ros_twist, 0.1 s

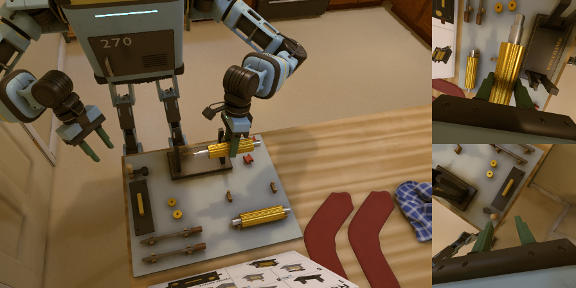R 438 -130 180, 30 31 -90, 71 -70 0, 44. L 499 227 174, 28 -13 -95, -96 0 -28, 38. Base. Camera 971 38 872, -57 17 -80, 24 97 4

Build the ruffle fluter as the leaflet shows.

right_twist: {linear: {x: 0.000, y: 0.000, z: 0.000}, angular: {x: 0.00, y: 0.00, z: 0.00}}
right_gripper: {position: 0.044}
left_twist: {linear: {x: -0.150, y: -0.124, z: 0.090}, angular: {x: 0.00, y: 0.00, z: 0.00}}
left_gripper: {position: 0.000}
cmd_vel: {linear: {x: 0.000, y: 0.000}, angular: {z: 0.00}}
